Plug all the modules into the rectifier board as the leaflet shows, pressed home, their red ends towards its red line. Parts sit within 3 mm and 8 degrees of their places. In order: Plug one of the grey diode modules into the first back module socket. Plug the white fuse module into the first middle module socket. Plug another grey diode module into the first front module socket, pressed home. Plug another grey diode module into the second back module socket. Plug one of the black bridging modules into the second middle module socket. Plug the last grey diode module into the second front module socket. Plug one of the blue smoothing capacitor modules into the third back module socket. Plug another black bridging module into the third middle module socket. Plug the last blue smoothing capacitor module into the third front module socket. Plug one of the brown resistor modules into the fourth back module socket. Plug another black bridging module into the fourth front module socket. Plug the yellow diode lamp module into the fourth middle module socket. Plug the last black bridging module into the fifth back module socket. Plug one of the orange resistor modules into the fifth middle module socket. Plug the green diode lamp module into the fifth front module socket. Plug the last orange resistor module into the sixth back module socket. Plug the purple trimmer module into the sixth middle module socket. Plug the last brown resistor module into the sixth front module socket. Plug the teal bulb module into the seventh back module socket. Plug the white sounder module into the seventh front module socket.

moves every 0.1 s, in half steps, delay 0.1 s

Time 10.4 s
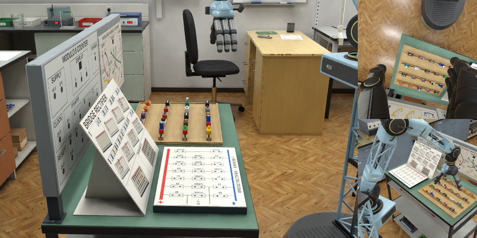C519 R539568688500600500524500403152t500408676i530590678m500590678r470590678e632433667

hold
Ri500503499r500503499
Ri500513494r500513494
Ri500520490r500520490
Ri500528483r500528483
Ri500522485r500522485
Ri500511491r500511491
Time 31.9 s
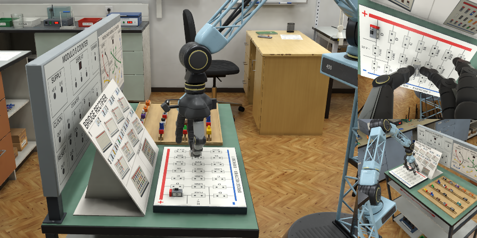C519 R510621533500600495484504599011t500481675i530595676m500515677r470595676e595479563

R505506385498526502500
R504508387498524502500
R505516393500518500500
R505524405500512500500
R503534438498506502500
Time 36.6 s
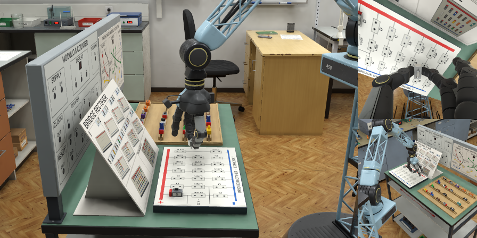C519 R509621558499600501459499591010t500483674i530595676m500516677r470595676e591471577

R495498615502464498500
R495500615502464500500
R495500617504464501500
R497500615504464501500
R495498615502464500500
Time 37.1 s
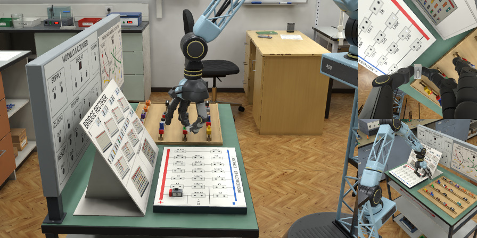C519 R508621589498600503431496573010t500483674i530595676m500516677r470595676e585465596

R497498617502464500500
R497500617502464502500
R498500613502466502500
R497498615502466502500
R495500617502466500500
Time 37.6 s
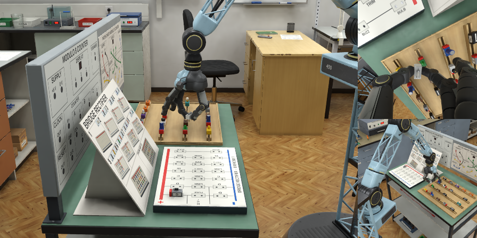C519 R507621619495600503412494546010t500483674i530595676m500516677r470595676e582462617

R495500617502468500500
R495500617502470502500
R497500615500470502500
R497500615500472502500
R495506615500474502500
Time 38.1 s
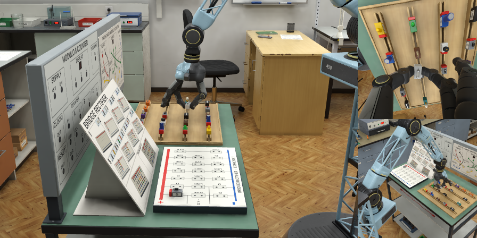C519 R506621650493600503402493519010t500483674i530595676m500516677r470595676e581461641

R496512613500476502500
R497528605500482502500
R498542591500490502500
R498546555
R500542522502500500500
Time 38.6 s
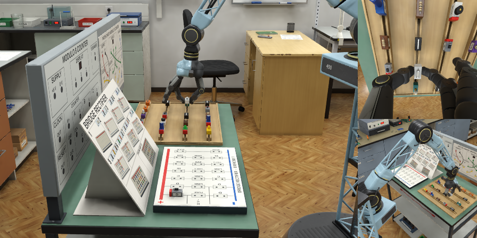C519 R505628676491600501400491503010t500483674i530595676m500516677r470595676e579468661

R502526502502500500500
hold
R500498500
hold
hold
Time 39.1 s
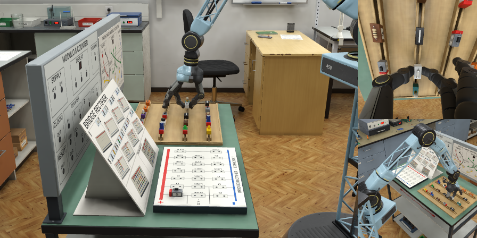C519 R505632677491600501400491502010t500483674i530595676m500516677r470595676e577470661

hold
R500504500
R500508500500502500500
R500516500
R500518500
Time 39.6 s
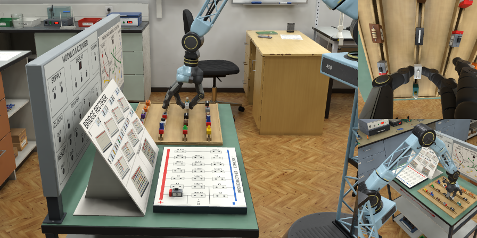C519 R504633677491600502400491503010t500483674i530595676m500516677r470595676e576471661

R500520500
R500518500
hold
hold
hold
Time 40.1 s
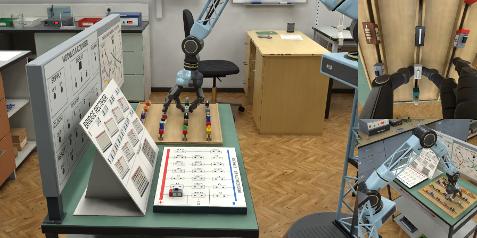C519 R504637677491600502400491503010t500483674i530595676m500516677r470595676e575473661

R500502500t500518492m500470485
Rt500501500m500499500
Rt500499500m500500501
Rm500500499
Rt500500499m500499499
R500496500t500499499m500500499
R498484500499500496500t500495500i500502499m500504500r500502499
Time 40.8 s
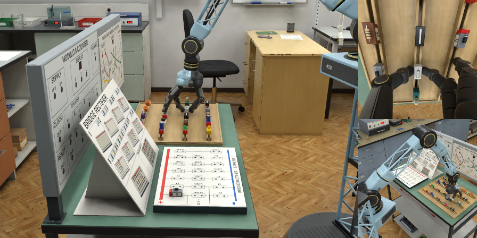C519 R505637677491600502400491503015t500480674i530595676m500519677r470595676e575473661

R498474500499502494500t500489501i500515492m500510500r500515492
R498470500499502492500t500485502i500519489m500514501r500519489
R500470498499502492500i500522486r500522486
R498470500497500491500t500493501i500516489r500516489
R498472500497500491500i500510492r500510492
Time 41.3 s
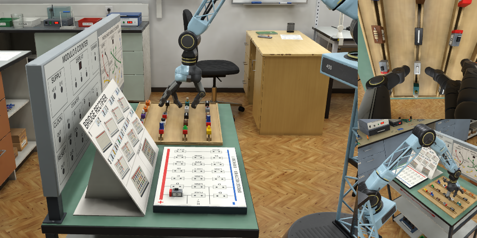C519 R504630677497600501400497505042t500466676i530617664m500532678r470617664e576471660

R500482500i500505496r500505496
R500492500i500504496r500504496
Ri500504497r500504497
hold
R500502500t500501500m500498500
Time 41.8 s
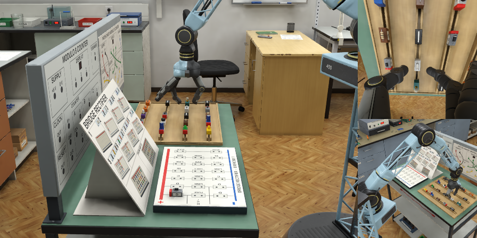C519 R504627677500600500400500505045t500465676i530625657m500533678r470625657e577470660

R498516500t500505500m500495500
R498530500t500508500m500492500
R498534500t500511500m500490500
R500528500t500512500m500489500
R502514500502500500500t500512500m500488500
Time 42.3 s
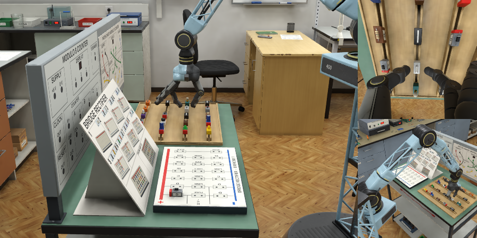C519 R504633677500600500400500505028t500473676i530624658m500524678r470624658e574474660

R502506500t500504499i500500499m500493498r500500499
Rt500516494i500498502m500476489r500498502
Rt500528486i500495504m500459476r500495504
Rt500536480i500493505m500450466r500493505
Rt500535480i500492506r500492506
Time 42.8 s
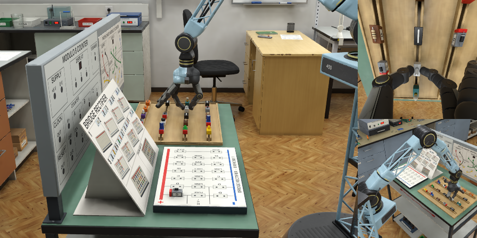C519 R504634677500600501400500505011t500481675i530619662m500515676r470619662e573474660

Rt500535480i500492506r500492506
Ri500492505r500492505
R498496500i500492505r500492505
R498482498i500492505r500492505
R499464494i500492505r500492505
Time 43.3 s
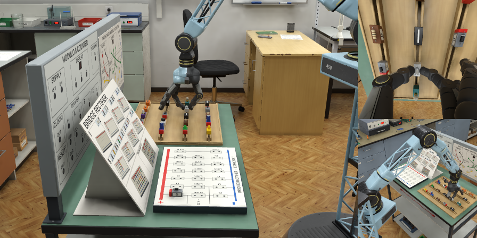C519 R504634677500600501400500505010t500482675i530607670m500515676r470607670e574474659

R500448467500502500500
R502444435500506500500
R505458405500512500500
R506474391500520500500
R504488387500524498500
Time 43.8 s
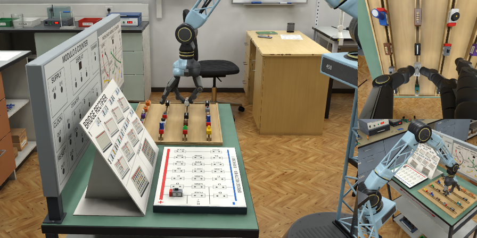C519 R505622662500600501401500511010t500482675i530600675m500515676r470600675e579465647

R505494385500526498500
R505498385498528498500
R505498385498530498500
R507500385500532498500
R505502385500532500500
